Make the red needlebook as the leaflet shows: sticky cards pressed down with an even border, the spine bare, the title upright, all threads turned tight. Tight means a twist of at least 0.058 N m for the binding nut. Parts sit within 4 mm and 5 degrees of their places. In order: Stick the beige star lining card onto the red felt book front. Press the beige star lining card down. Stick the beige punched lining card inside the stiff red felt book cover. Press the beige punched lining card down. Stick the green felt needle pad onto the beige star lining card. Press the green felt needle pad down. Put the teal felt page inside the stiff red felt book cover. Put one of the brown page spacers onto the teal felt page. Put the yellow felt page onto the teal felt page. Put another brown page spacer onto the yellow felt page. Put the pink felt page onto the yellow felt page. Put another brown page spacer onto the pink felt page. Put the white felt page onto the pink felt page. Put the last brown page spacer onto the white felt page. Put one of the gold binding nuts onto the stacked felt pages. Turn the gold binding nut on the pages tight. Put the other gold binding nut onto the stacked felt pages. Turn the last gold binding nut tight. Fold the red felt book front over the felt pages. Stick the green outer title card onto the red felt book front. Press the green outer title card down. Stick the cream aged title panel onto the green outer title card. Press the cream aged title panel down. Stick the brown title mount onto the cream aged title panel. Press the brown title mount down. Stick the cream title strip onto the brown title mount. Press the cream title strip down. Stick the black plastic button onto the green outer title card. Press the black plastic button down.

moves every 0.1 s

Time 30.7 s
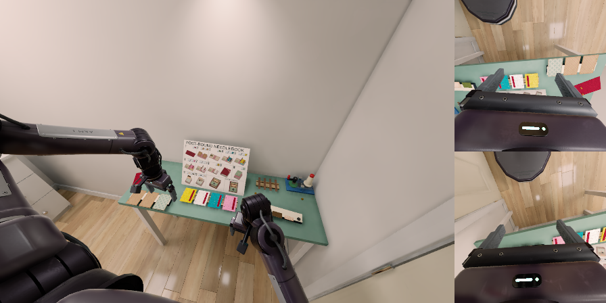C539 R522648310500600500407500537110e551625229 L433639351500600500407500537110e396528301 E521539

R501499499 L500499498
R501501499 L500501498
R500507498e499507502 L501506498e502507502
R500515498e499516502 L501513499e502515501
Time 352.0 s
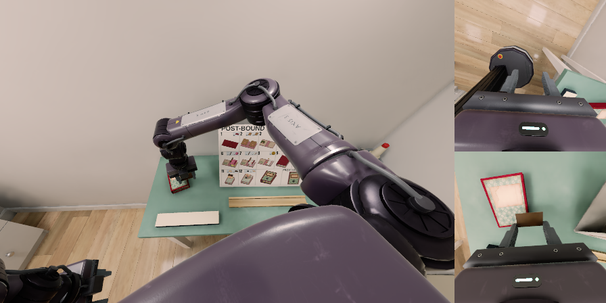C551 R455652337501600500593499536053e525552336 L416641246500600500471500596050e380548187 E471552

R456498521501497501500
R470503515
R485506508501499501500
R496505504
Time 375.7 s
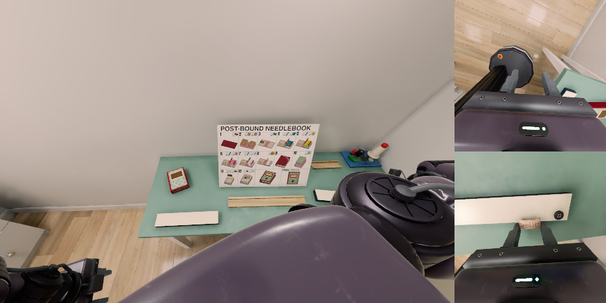C551 R660663306500600500600500493042e623541265 L416641246500600500471500596050e378549188 E471552

R499499499
hold
hold
R499498499500500499497
R499497499500500499509
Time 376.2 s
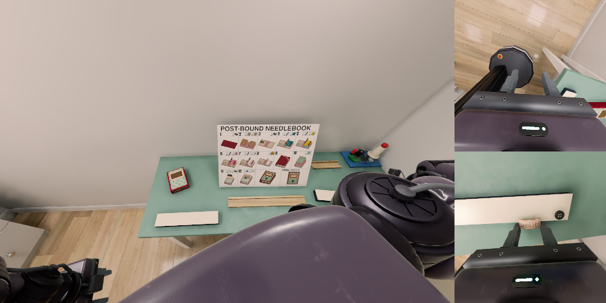C551 R660663306500600500600500493042e623541265 L416641246500600500471500596050e378549188 E471552

R500497499500500500500
hold
R500498499
hold
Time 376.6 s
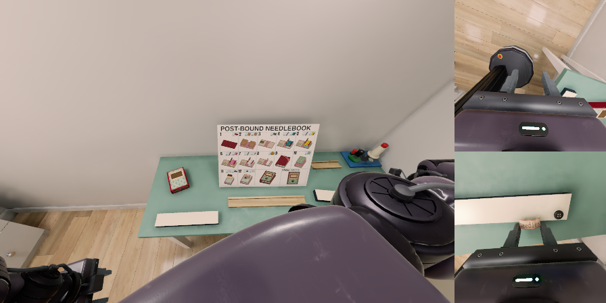C551 R660662306500600500600500493041e623541265 L416641246500600500471500596050e378549188 E471552

hold
hold
R499496498
R499491498
R499482499e499493491
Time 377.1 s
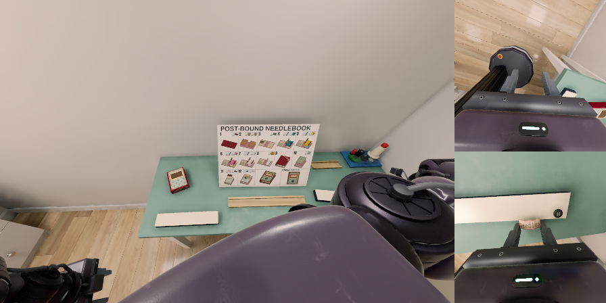C551 R660661306500600500600500493041e623540264 L416641246500600500471500596050e378549188 E471552

R494476499
R476480499500499500500
R455488501500497500500
R444494502500497500500e497493483
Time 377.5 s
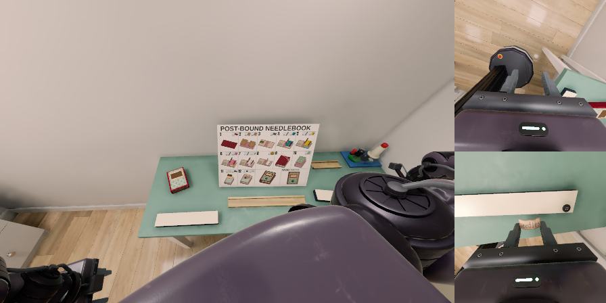C551 R649653307500600500600500495041e622534257 L415641246500600500471500596050e378549188 E471552

R441498501500497500500e498498487
R440500502500496501500e498498492
R440500502500496501500e499500497
R440499501500497500500e501503500
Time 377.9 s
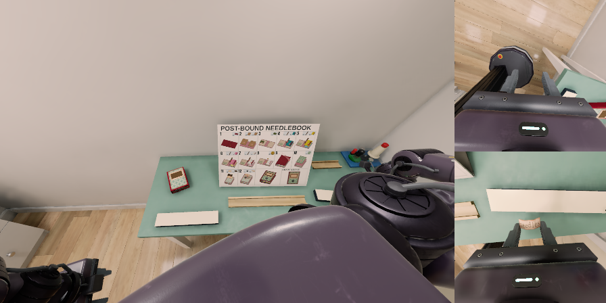C551 R623652308500600500600500501041e621532253 L416641246500600499471501596050e378549188 E471552

R439500501500497500500e502505508
R439501502500496501500e503507515
R440500501500496501500e503510520
R440499502500497500500e504513527
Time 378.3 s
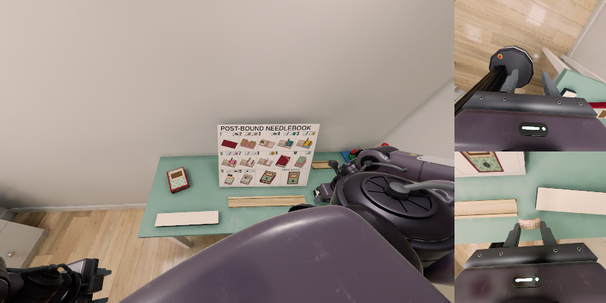C551 R596652309500600500600500506041e623535258 L416641246500600500471500596050e378549188 E471552

R440499501500497500500e503515536
R440500502500496501500e501517544
R440500501500496501500
R441500501500497500500
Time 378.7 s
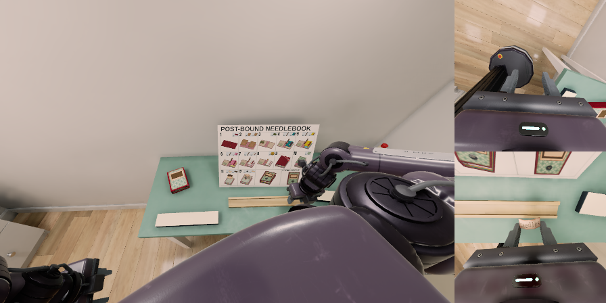C551 R569653311500600500599500512041e623544278 L416641246500600500471500596050e378549188 E471552

R440500501500497500500
R439499502500497501500
R440499502500497501500
R440500501500496500500
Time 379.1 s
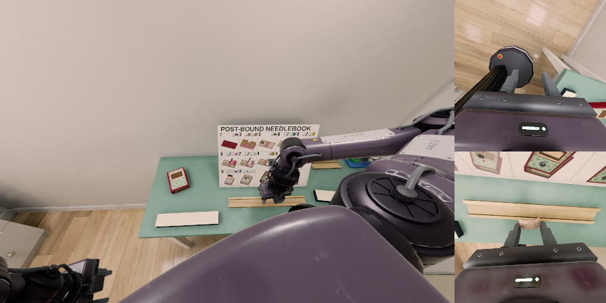C551 R546653312500600500599500516041e610552309 L416641246500600500471500596050e379549188 E471552

R440500500500496500500
R440499501500497500500e435513550
R439499501500497500500
R439499501500496500500e430501533
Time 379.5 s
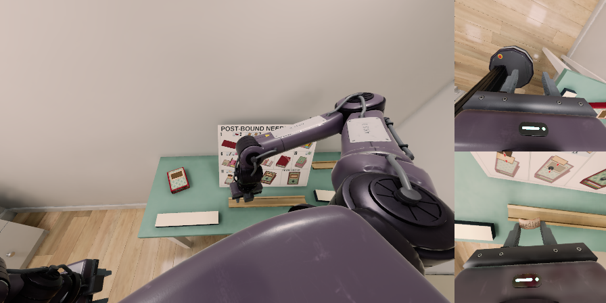C551 R516652313501600500598499522041e582559332 L416641246500600500471500596050e379549187 E471552

R440499500500496501500e432497523
R441499502500496501500e434492515
R441500504500496500500e435493508
R442499509500497500500e443495502
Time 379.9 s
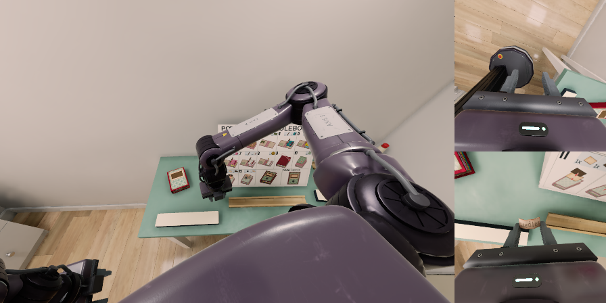C551 R489652315501600500596499528041e552556340 L416641246500600500471500596050e379549187 E471552

R443499514500496501500
R446500521500496501500
R449500527500496501500
R452499534500496501500
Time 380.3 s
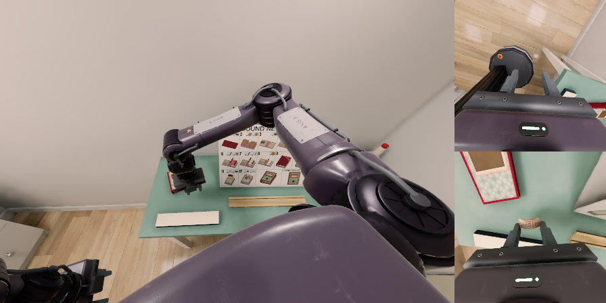C551 R464653324501600500594499533041e531556337 L416641246500600500471500596050e380549187 E471552

R456499537500497501500
R461500536501497501500
R467501532501497500500
R478503522
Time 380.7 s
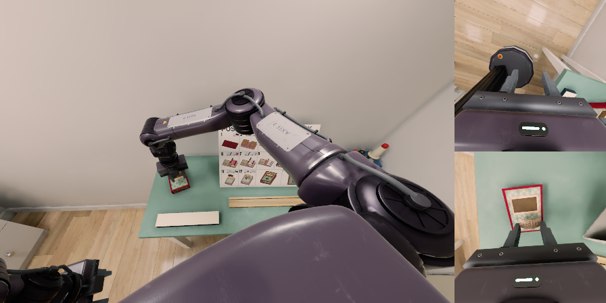C551 R446653340501600500592500538041e514556330 L416641246500600500471500596050e380549187 E471552

R490505512
R498504506501500501500
hold
hold
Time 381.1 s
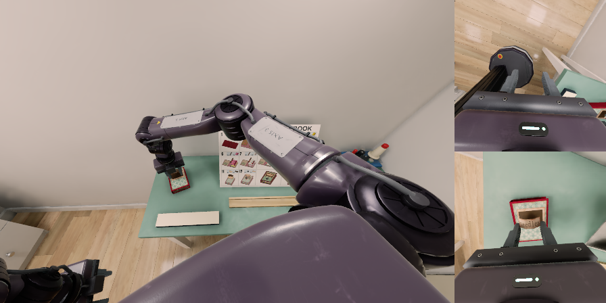C551 R443655343500600500592500539041e510557328 L417641246500600500471500596050e380549187 E471552

hold
hold
hold
R502499500
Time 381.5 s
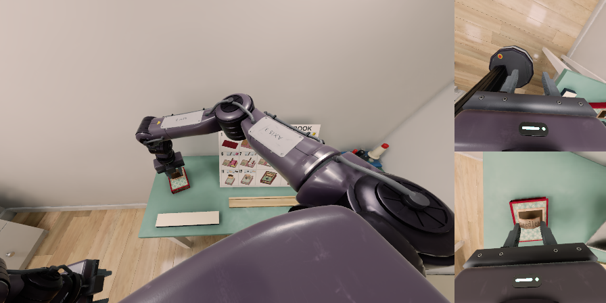C551 R443655343500600500592500539041e510557328 L417641246500600500471500596050e380549187 E471552

R503499500
hold
hold
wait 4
R502504499
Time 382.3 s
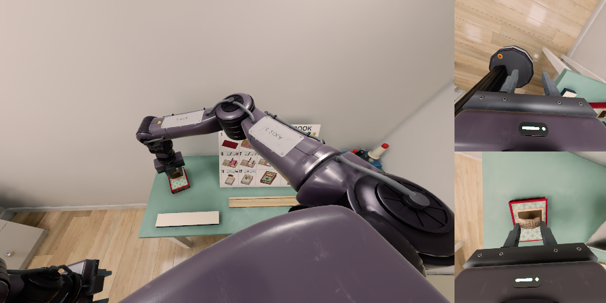C551 R443655344500600500592500538041e510557328 L417641246500600500471500596050e380549187 E471552

R503508499
R503508499
R502505499499500500500
R501504499
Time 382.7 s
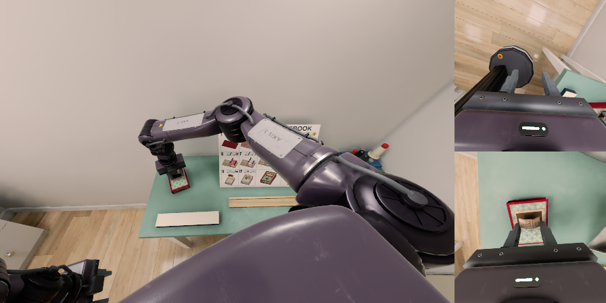C551 R444658343500600500592500539041e510559327 L417641246500600500471500596050e380549187 E471552

R501503499500500500510
hold
hold
R502499500
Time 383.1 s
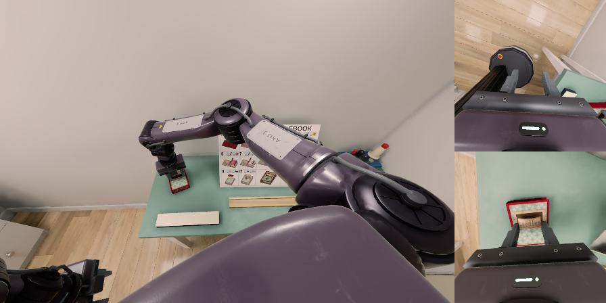C551 R443659343500600500592500539046e509560327 L417641246500600500471500596050e380549187 E471552

hold
hold
hold
hold
R500498503
